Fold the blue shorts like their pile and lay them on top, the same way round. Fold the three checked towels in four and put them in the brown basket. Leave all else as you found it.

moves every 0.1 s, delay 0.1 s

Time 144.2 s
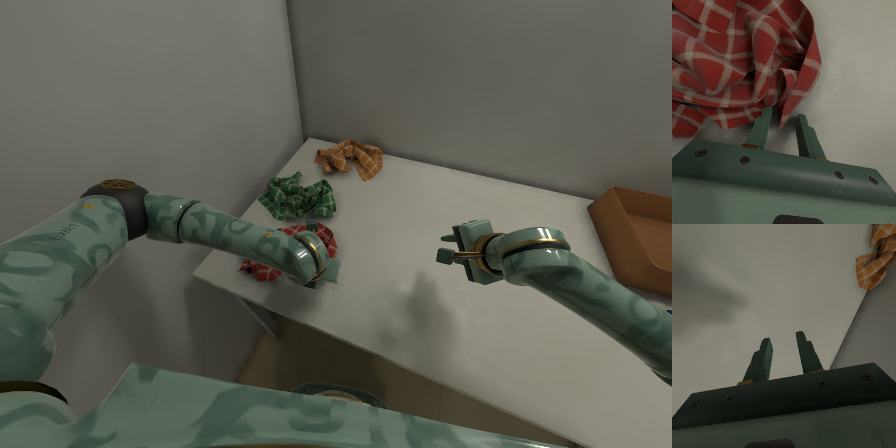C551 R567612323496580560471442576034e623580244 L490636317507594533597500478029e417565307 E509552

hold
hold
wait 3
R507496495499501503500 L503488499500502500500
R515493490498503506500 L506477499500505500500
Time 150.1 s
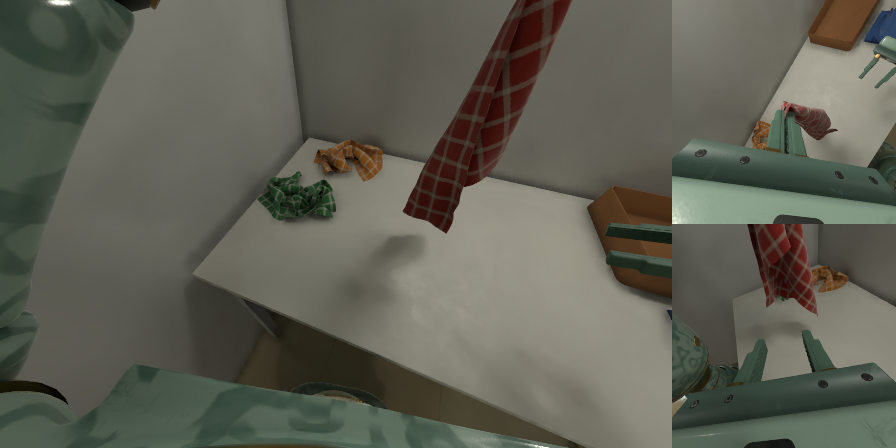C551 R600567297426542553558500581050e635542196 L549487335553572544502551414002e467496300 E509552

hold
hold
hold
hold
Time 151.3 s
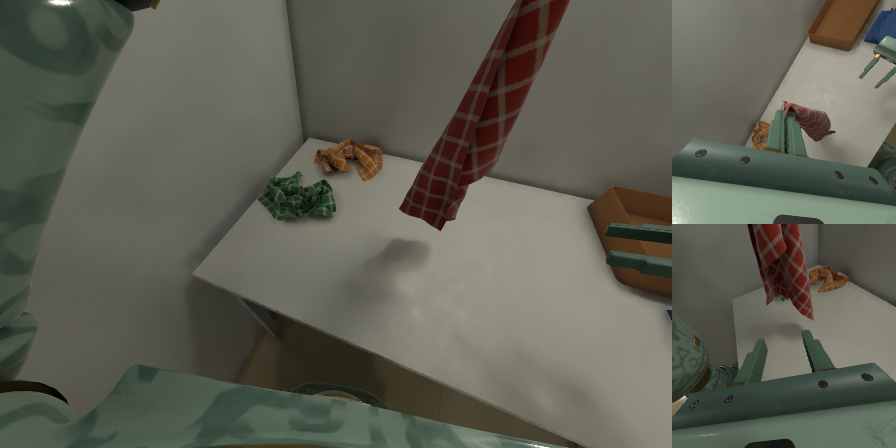C551 R600567297426542553558500581050e635542196 L549487335553572544502551414002e467496300 E509552

hold
hold
hold
hold
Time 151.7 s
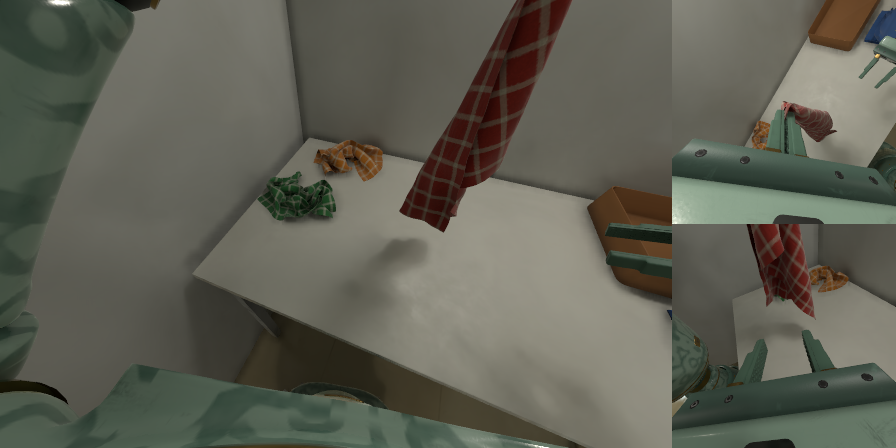C551 R600567297426542553558500581050e635542196 L549487335553572544502551414002e467496300 E509552

hold
hold
hold
hold
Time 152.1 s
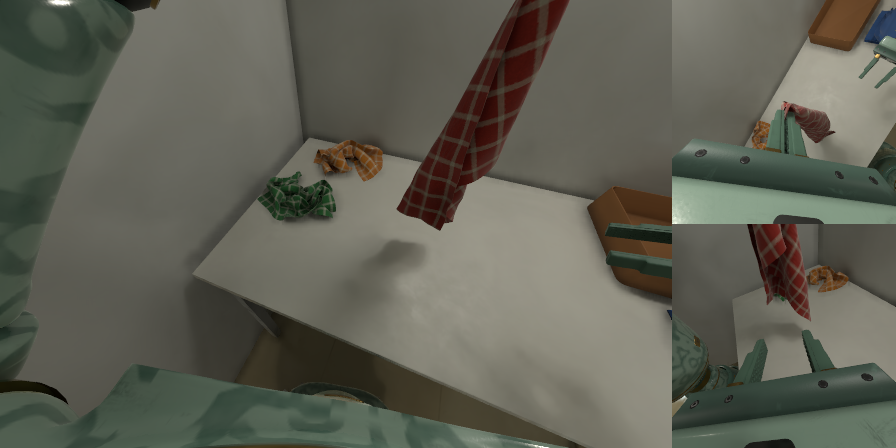C551 R600567297426542553558500581050e635542196 L549487335553572544502551414002e467496300 E509552

hold
hold
hold
hold
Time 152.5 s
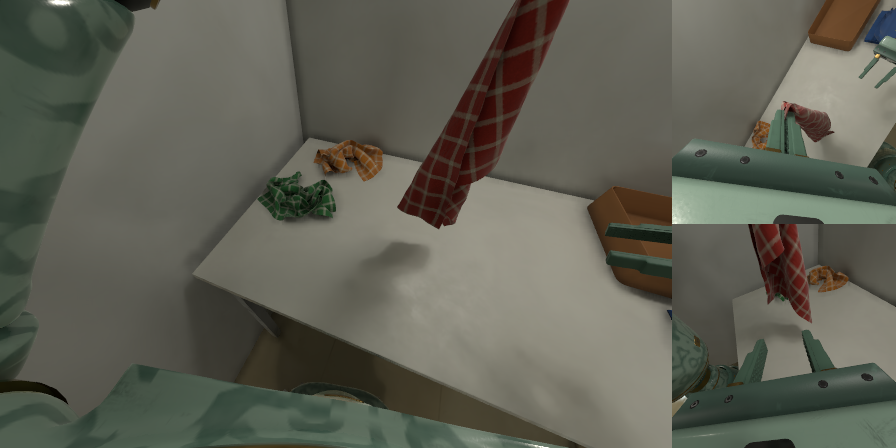C551 R600567297426542553558500581050e635542196 L549487335553572544502551414002e467496300 E509552

hold
hold
hold
hold
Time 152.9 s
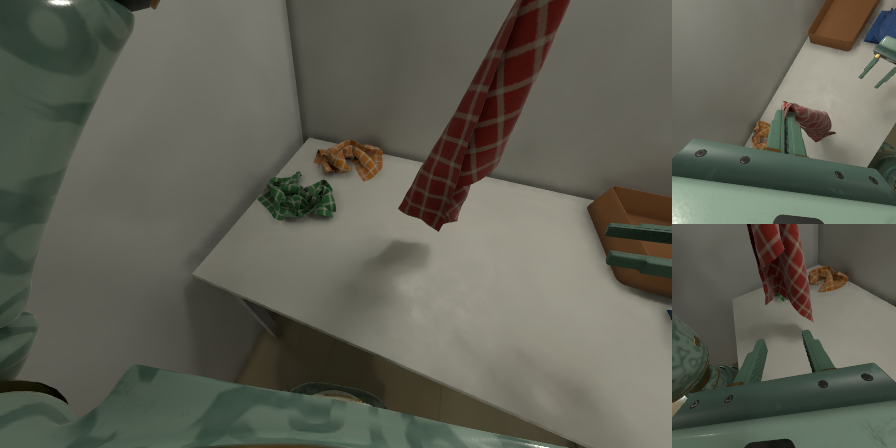C551 R600567297426542553558500581050e635542196 L549487335553572544502551414002e467496300 E509552

hold
hold
hold
hold
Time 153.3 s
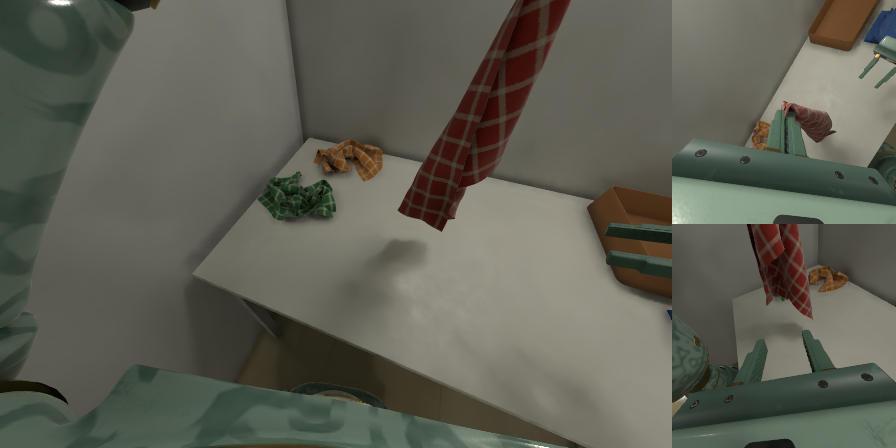C551 R600567297426542553558500581050e635542196 L549487335553572544502551414002e467496300 E509552

hold
hold
hold
hold
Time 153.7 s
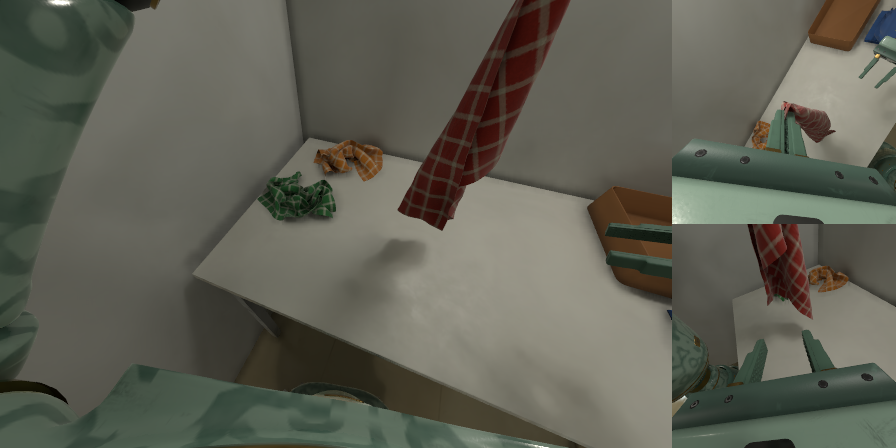C551 R600567297426542553558500581050e635542196 L549487335553572544502551414002e467496300 E509552

hold
hold
hold
hold
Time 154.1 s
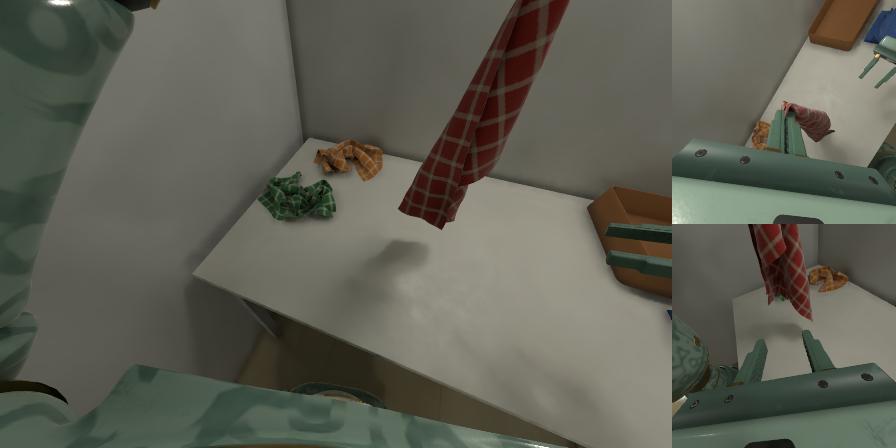C551 R600567297426542553558500581050e635542196 L549487335553572544502551414002e467496300 E509552

hold
hold
hold
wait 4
L499499498502503502500
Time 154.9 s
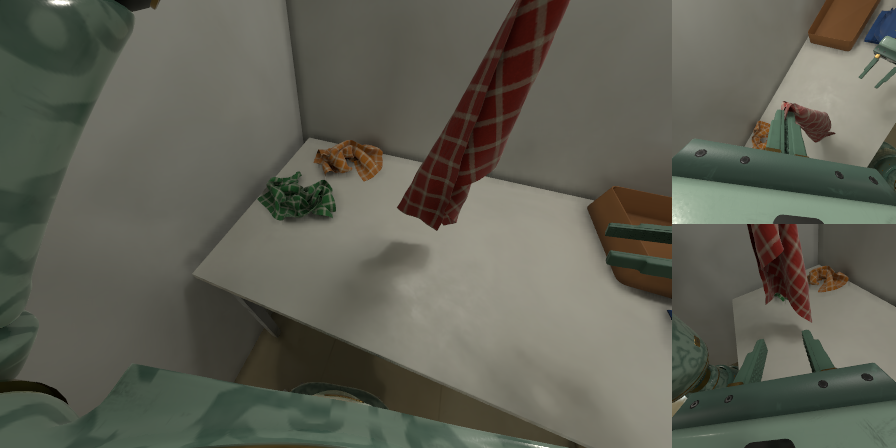C551 R600567297426542553558500581050e635542196 L549487335553572544502551414002e467496300 E509552

L498499497504507504500
L498499497505508504500
L498500497505509504500
L498499497505509505500
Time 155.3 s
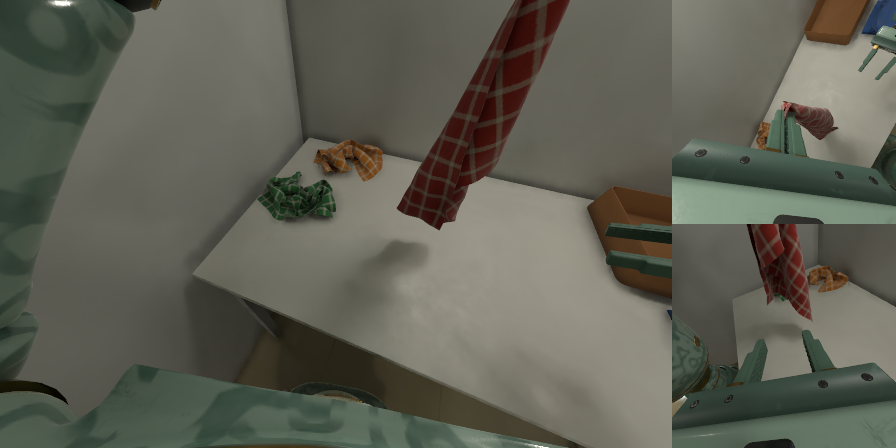C551 R600567297426542553558500581050e635542196 L549487334554572544493555417002e466496300 E509552

L498499497505509506500
L498499496506510506500
L498499496506511506500
L498500496506512506500
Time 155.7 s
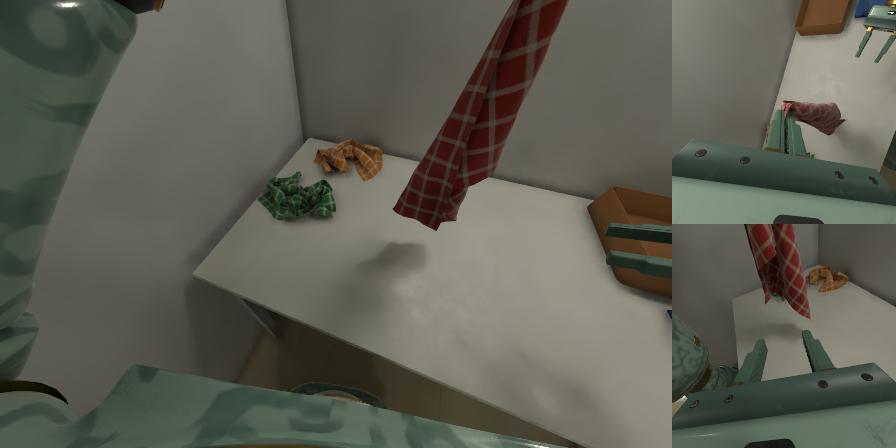C551 R600568297426542553558500581050e635542196 L548487333554573542477560423002e467496300 E509552

L498500496507512506500
L497500496508513507500
L497499495508513507500
L497499495508514508500
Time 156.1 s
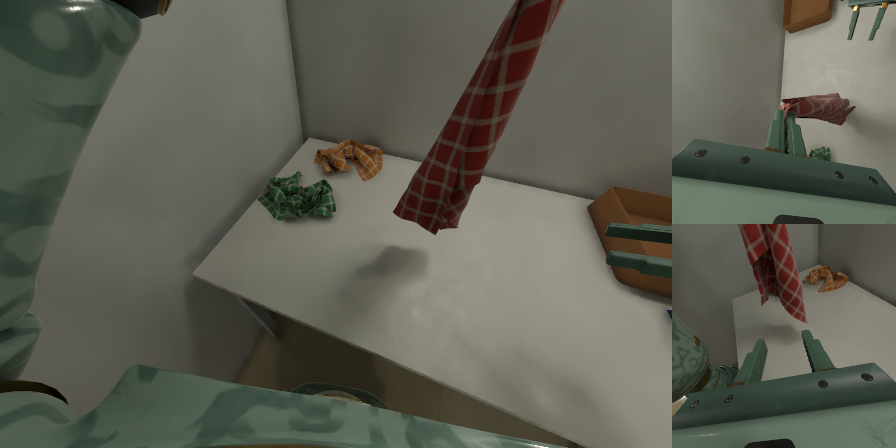C551 R600568297426542553558500581050e635542196 L547487331554575539458564436002e467497300 E509552

L497500495508514508500
L498500495508514508500
L498500495508515508500
L497499495508515508500
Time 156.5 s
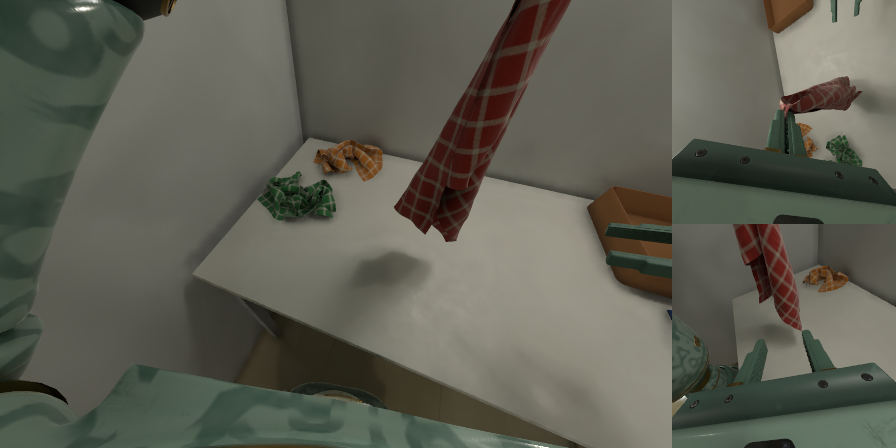C551 R600567297426542553558500581050e635542196 L546487329553577537439564454002e467497300 E509552

L497500495508514508500
L497500495508514508500
L497499496508514507500
L497499496508513507500
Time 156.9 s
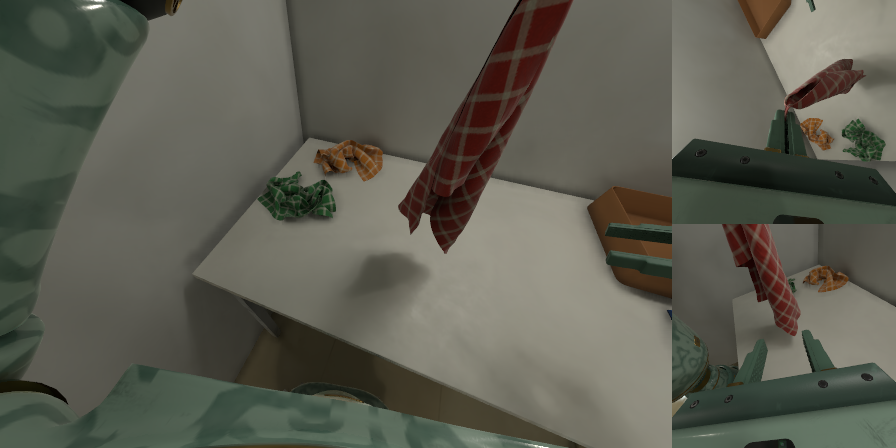C551 R600567297426542553558500581050e635542196 L545488327551579535424560476002e468497299 E509552

L497500496507512507500
L497499496506511507500
L497499496506511506500
L498500496506511505500
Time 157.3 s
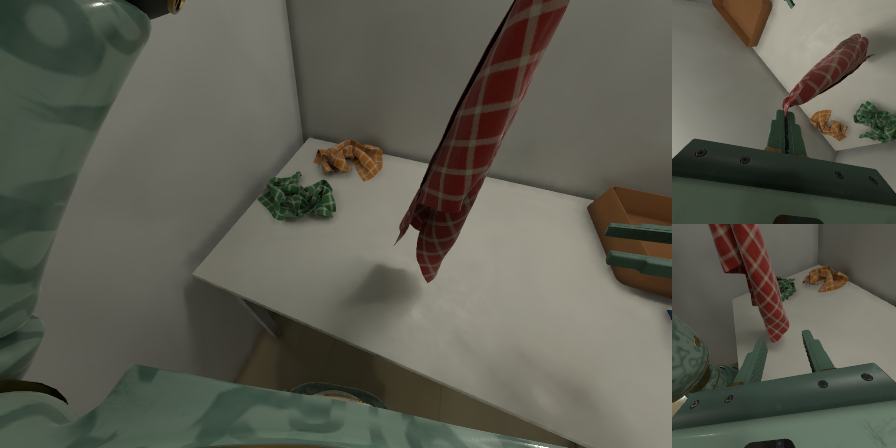C551 R600567297426542553558500581050e635542196 L544487326549581534415553497002e469496299 E509552

L498500497506510505500
L498500497506509506500
L498499497505509505500
L498499497505508505500
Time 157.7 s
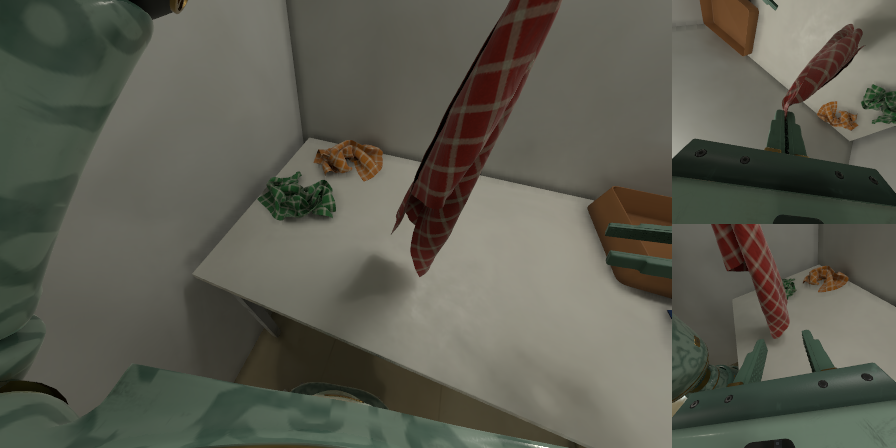C551 R600567297426542553558500581050e635542196 L543487325547582533412545514002e470496298 E509552

L498500498504507504500e496496499
L498500498502505502500
hold
hold
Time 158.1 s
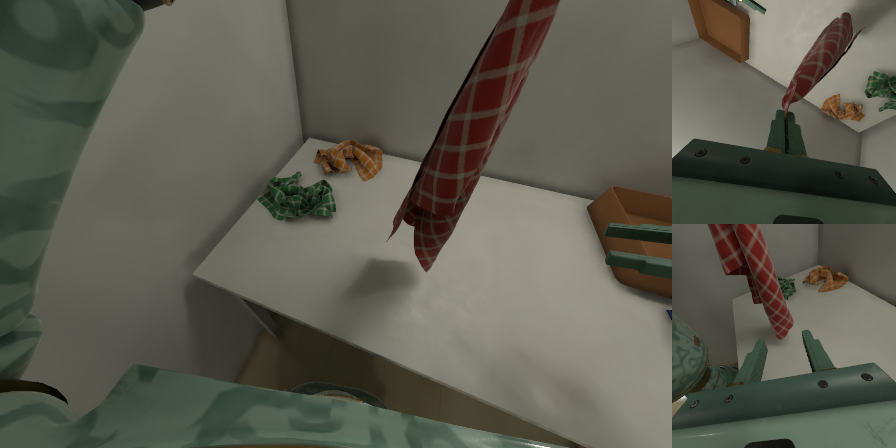C551 R600568297426542553558500581050e635542196 L543488324546582533411539525002e469495298 E509552

hold
hold
L500499499
hold
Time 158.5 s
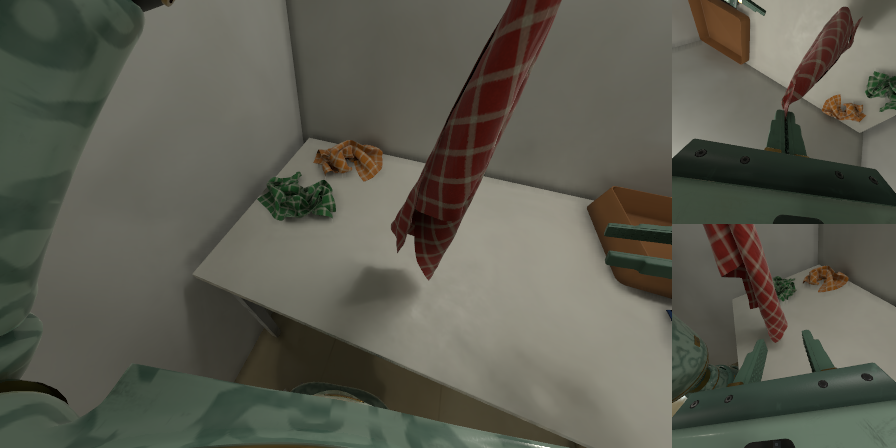C551 R600568297426542553558500581050e635542196 L543488324546582533412539525002e469495298 E509552

L500499500501500500500
hold
hold
hold
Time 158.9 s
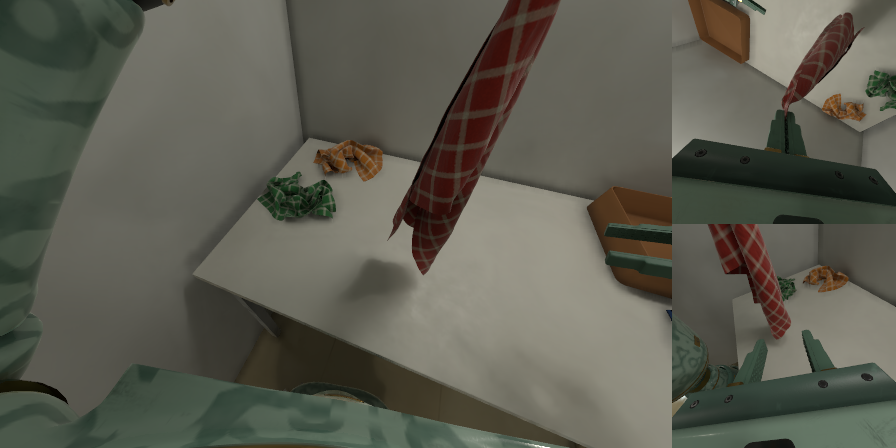C551 R600568297426542553558500581050e635542196 L543488324546582533412539526002e469495298 E509552

hold
hold
hold
hold
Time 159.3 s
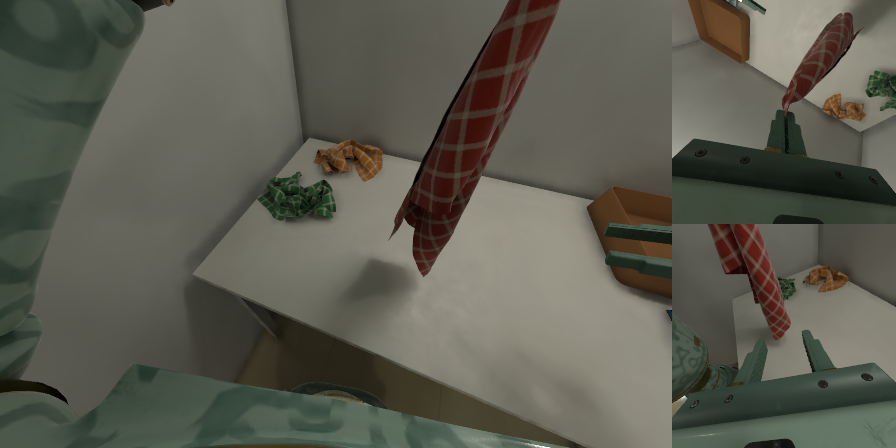C551 R600568297426542553558500581050e635542196 L543488324546582533412539526002e469495298 E509552

hold
hold
hold
hold
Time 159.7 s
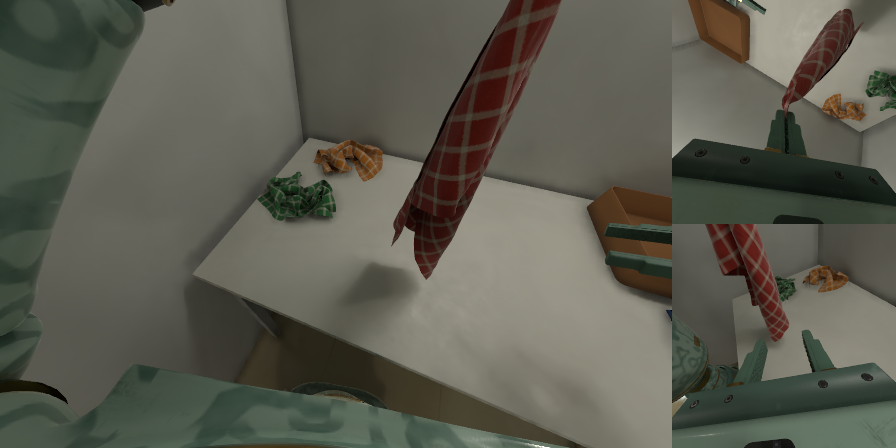C551 R600568297426542553558500581050e635542196 L543488324546582533412539525002e469495298 E509552

hold
hold
hold
hold
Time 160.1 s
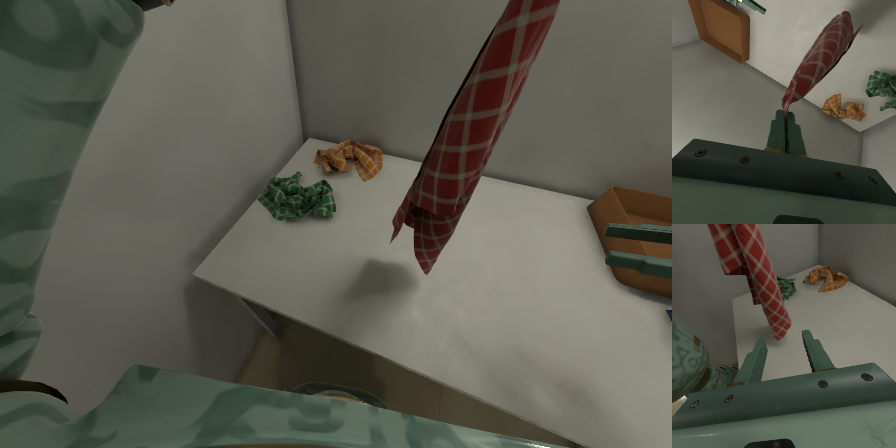C551 R600568297426542553558500581050e635542196 L543488324546582533412539525002e469495298 E509552

hold
hold
hold
hold
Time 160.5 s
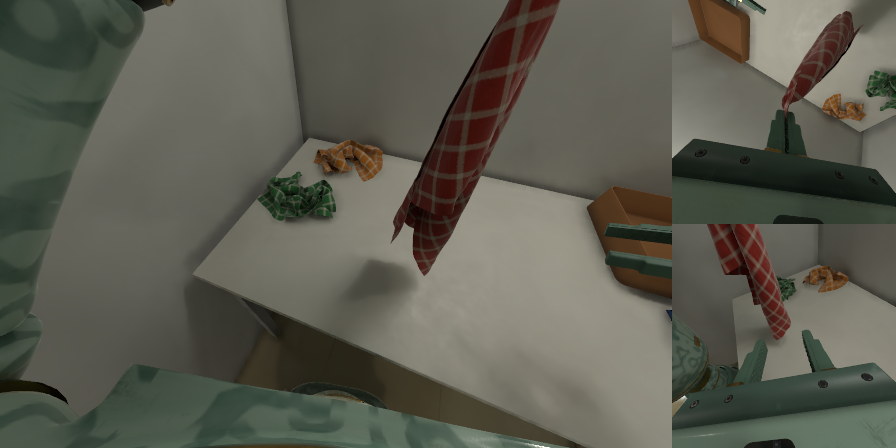C551 R600568297426542553558500581050e635542196 L543488324546582533412539525002e469495298 E509552

hold
hold
hold
R498501500 L500500500498497499500
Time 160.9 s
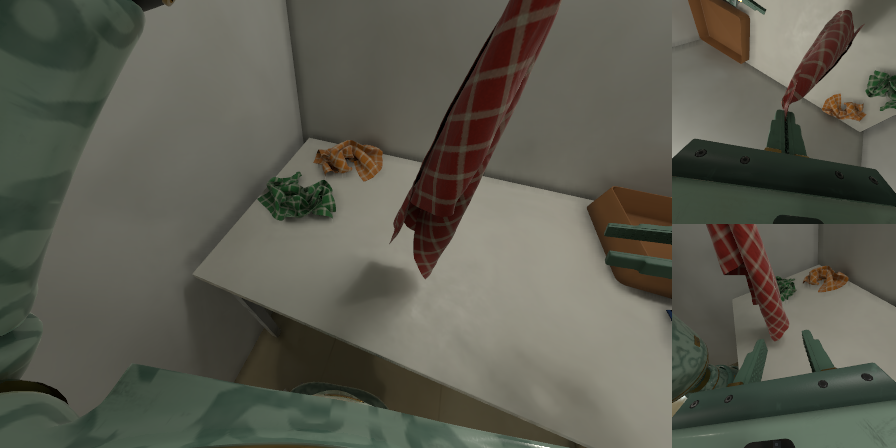C551 R600568297426542553558500581050e635542196 L543488324546582533412539525002e469495298 E509552

R497503500500500499500 L501500501496494497500
R496505500 L502499502496492495500
R495505500 L502499503496492495500
R495505500 L502499503495492495500
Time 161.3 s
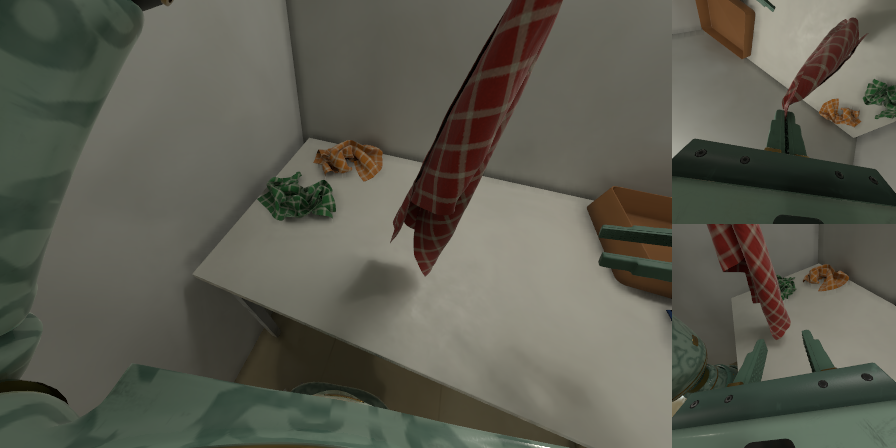C551 R598569297427543553558500581050e635542196 L544488325547582534412545515002e469495298 E509552

R496505500499500499500 L502499503495491495500
R495506500 L502500504495489494500
R495506500 L502500504494489494500
R494506500500501499500 L502499504494489493500
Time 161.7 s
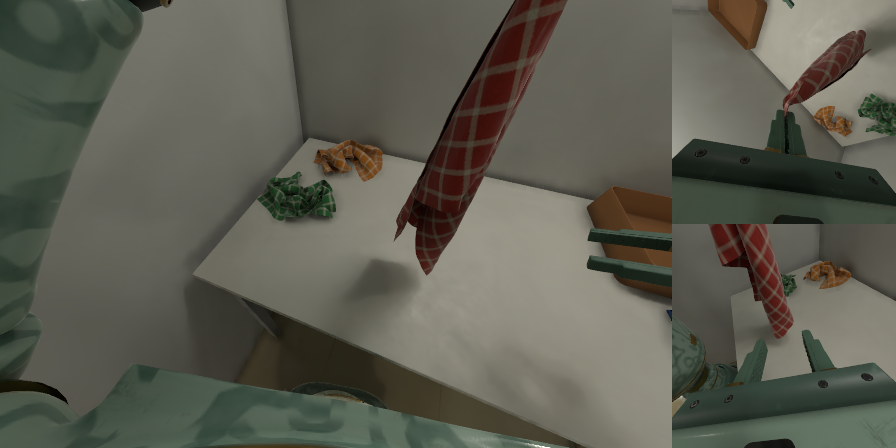C551 R596572297427544552558500581050e635542197 L545488327549580534415552499002e468495299 E509552

R494507500 L503499504494488493500
R494507500499500499500 L503499504493487493500
R494508500 L503499505492487492500
R493508501 L503499505493486492500
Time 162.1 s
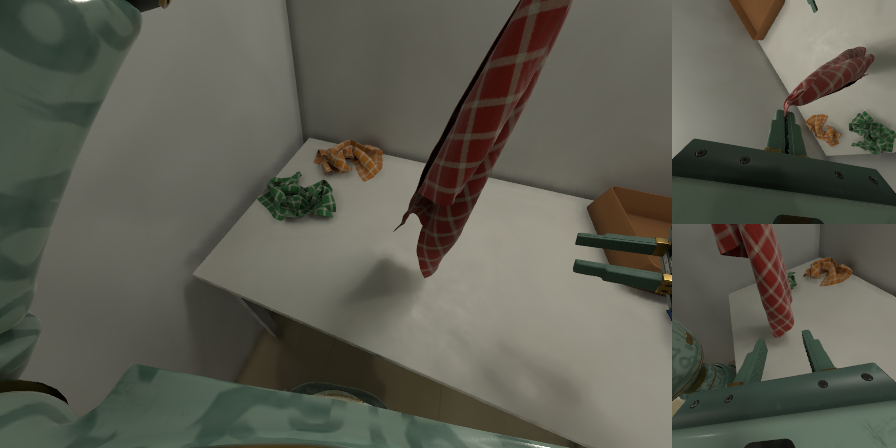C551 R594575298428545552559500581050e635542197 L546488328551579535422560479002e468496299 E509552

R493508501499500499497 L503500505493486492500
R493508500 L503499505493486492500
R493508500500500499500 L503499505492486492500
R494508501500500499500 L503499505492487492500
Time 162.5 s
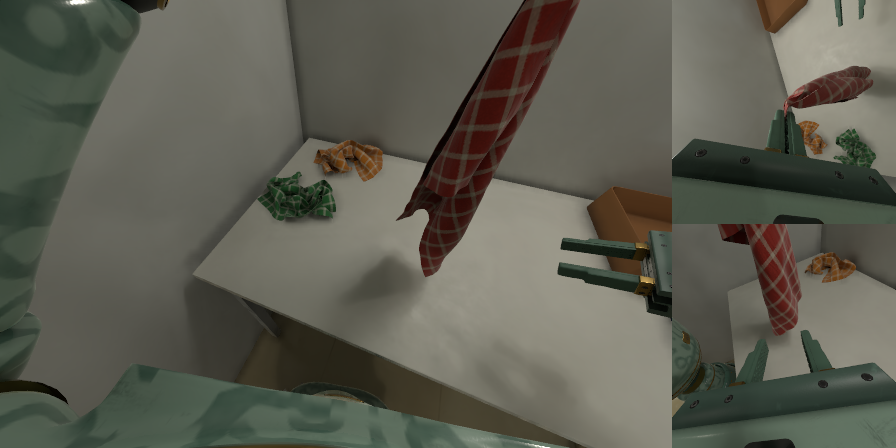C551 R591579298428546552559500581047e636542198 L547488331552576538437565458002e468496299 E509552

R494508500499500499500 L503500505493487492500
R494507500 L502500505493487493500
R494507500500500499500 L502499504493488493500
R494506500500500499500 L503499504494488493500
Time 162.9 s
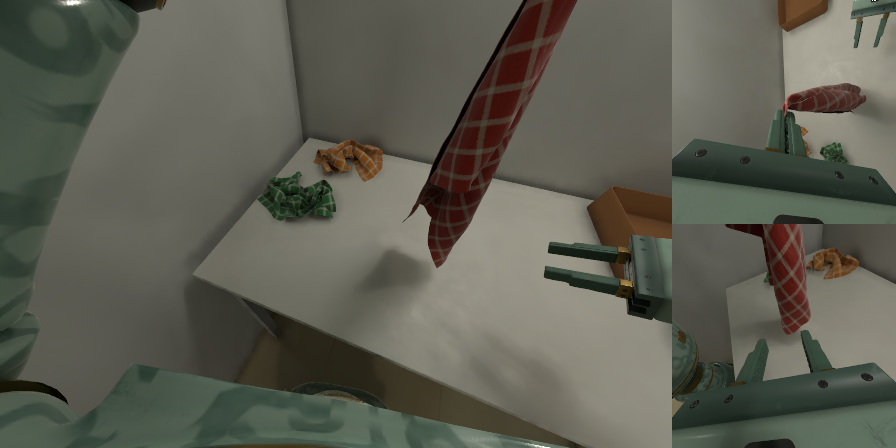C551 R589582298429548551559500581047e636541200 L549488333553575540454565440002e468496299 E509552

R494506500499501499500 L502500504494489494500
R495506501 L502500503495490494500
R495505501 L502499503495491495500
R496505500500500499500 L502499503495491495500
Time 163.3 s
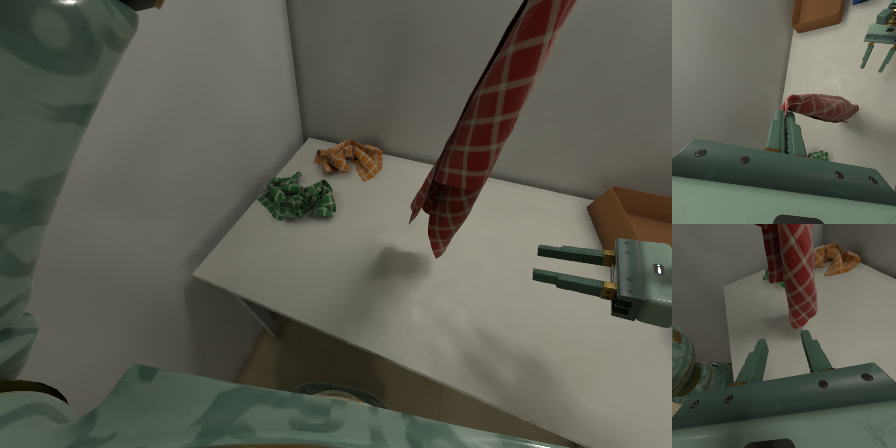C551 R586585299430549552559500581047e636541201 L550488335554573543470564429002e468495299 E509552

R496505500 L502499503495491495500
R496505500 L501500503496492495500
R496504500499500499500 L501500502496493496500
L500499501498495497500
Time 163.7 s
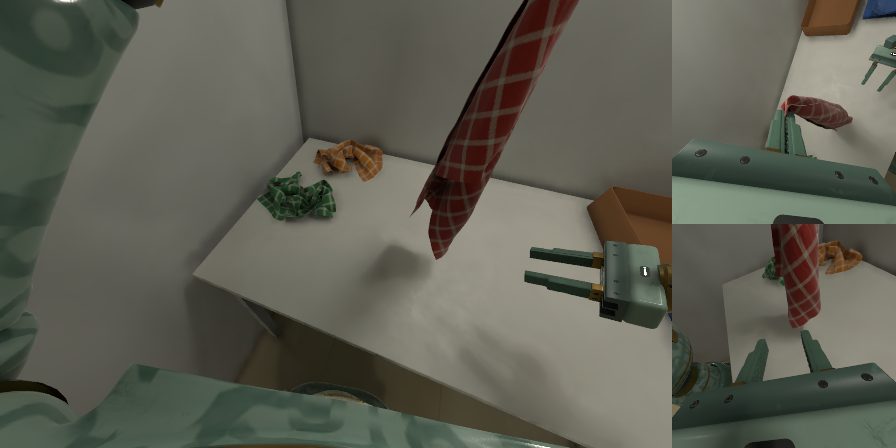C551 R585587299430550552559500581047e637541202 L551488337553572544484560422002e468495299 E509552

R499500499500500500500 L500499500499498499500
hold
hold
hold
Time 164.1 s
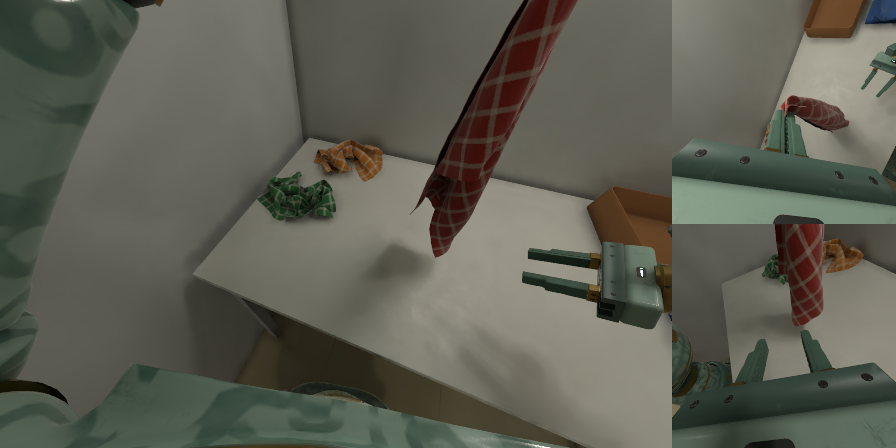C551 R584588299430550551559500581047e637541202 L551488337553572545487559420002e468495298 E509552

hold
hold
hold
hold
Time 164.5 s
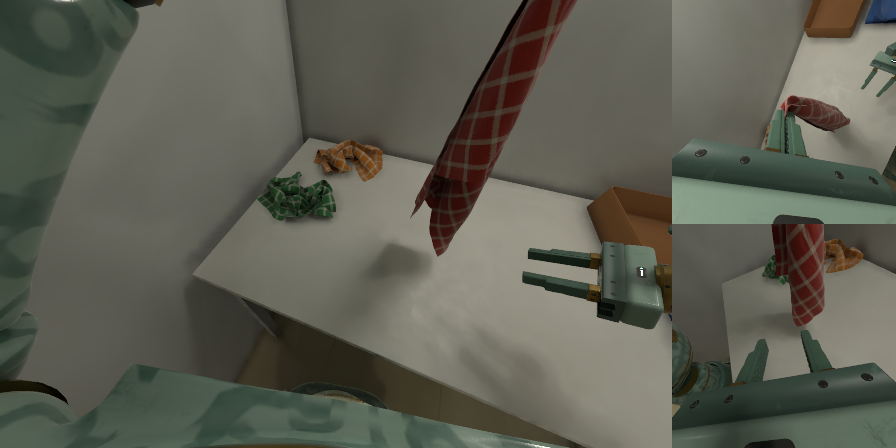C551 R584588299430550551559500581047e637541202 L551488337553572545487559420002e468495298 E509552

hold
hold
hold
hold
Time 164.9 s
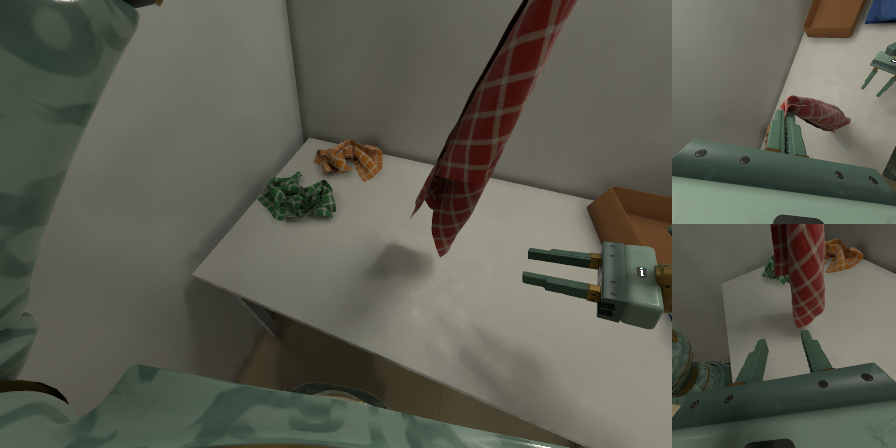C551 R584588299430550551559500581047e637541202 L551488337553572545487559420002e468495298 E509552

hold
hold
hold
hold
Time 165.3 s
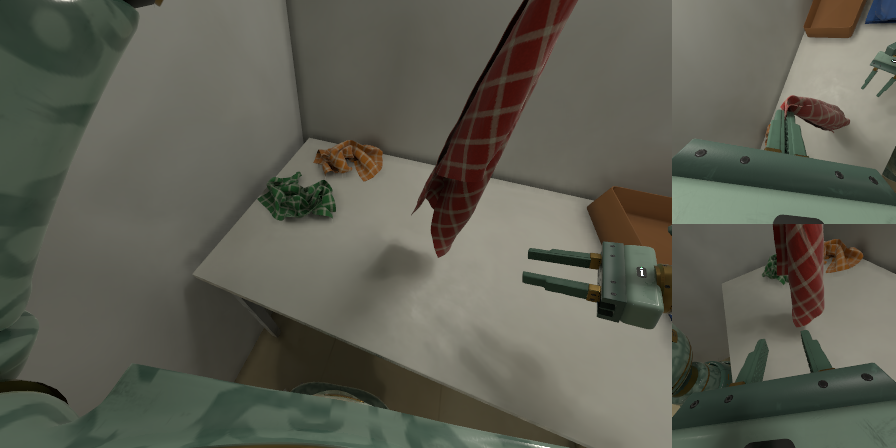C551 R584588299430550551559500581047e637541202 L551488337553572545487559420002e468495298 E509552

hold
hold
hold
hold
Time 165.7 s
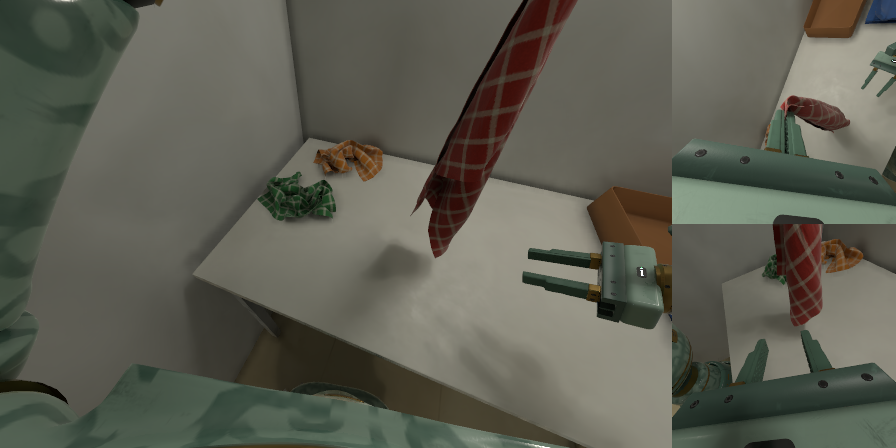C551 R584588299430550551559500581047e637541202 L551488337553572545487559420002e468495298 E509552

hold
hold
hold
hold
hold
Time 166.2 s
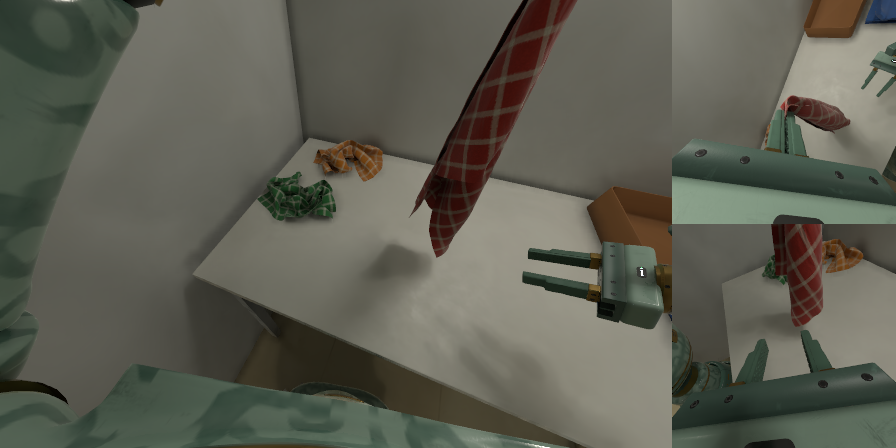C551 R584588299430550551559500581047e637541202 L551488337553572545487559420002e468495298 E509552

hold
hold
hold
hold
L499499499498497498500
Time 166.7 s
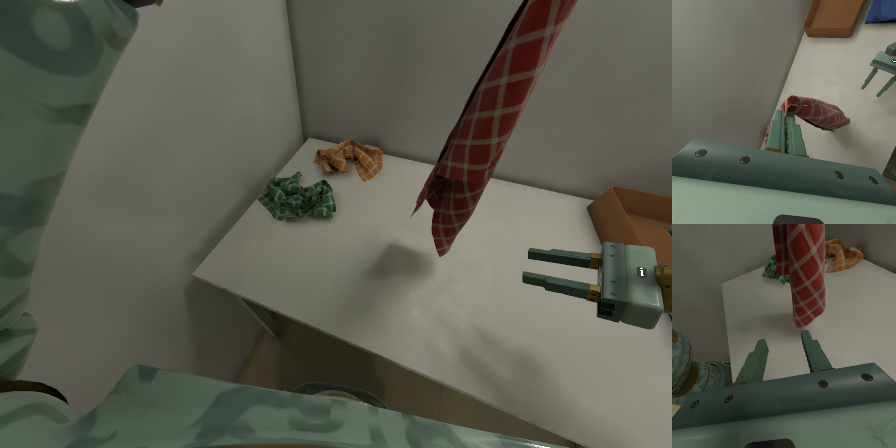C551 R584588299430550551559500581047e637541202 L551488337553572545487559420002e468495298 E509552

L499499499495494496500
L498499499493493495500
L498500499493492495500
L499500499493492495500
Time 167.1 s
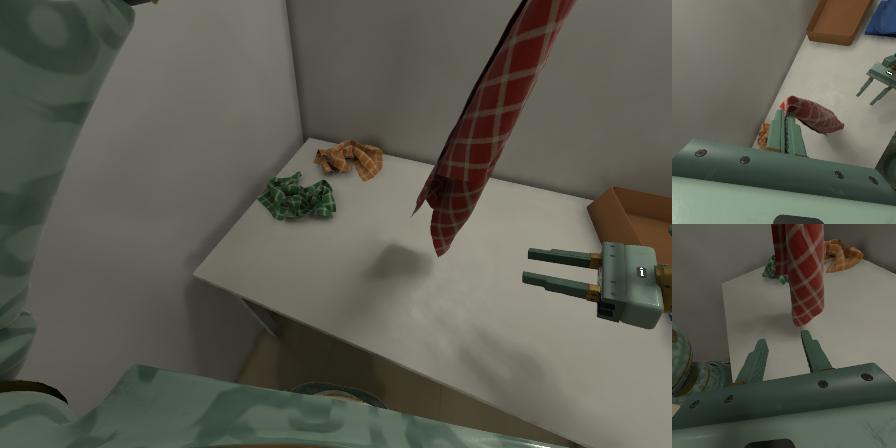C551 R584588299430550551559500581047e637541202 L550488337553572544497554416002e468495298 E509552

L499499499493492495500
L499499499492491495500
L498499499491490494500
L498500498491490493500
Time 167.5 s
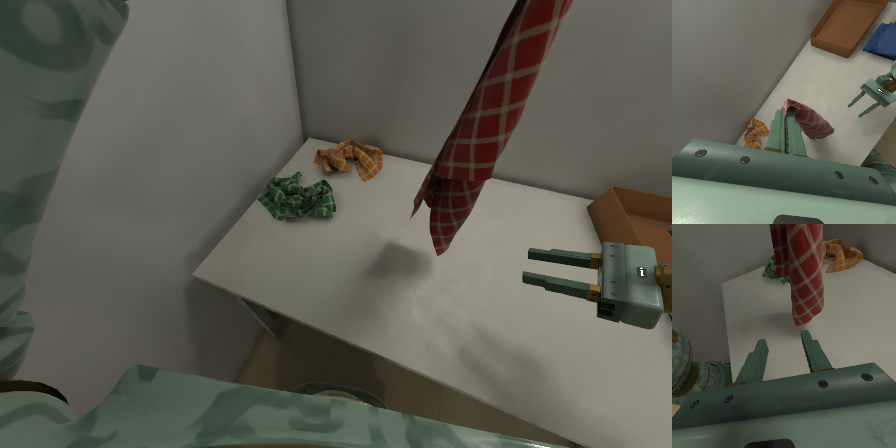C551 R584588299430550551559500581047e637541202 L550488337553573543512544411002e467494298 E509552

L498500499491489493500
L498500499490488493500
L498499499489488493500
L498499499489488492500
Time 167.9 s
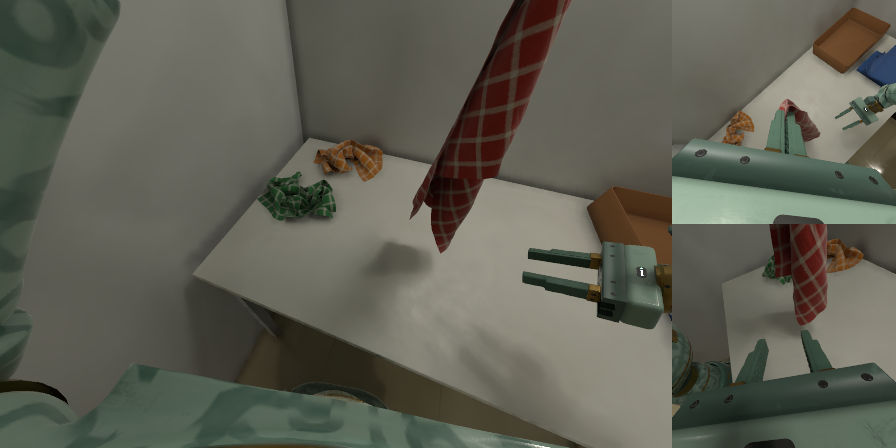C551 R584588299430550551559500581047e637541202 L549488336554573542531529409002e466494298 E509552

L498499499489488492500
L498500499489488492500
L498500499489488492500
L498500499489487492500
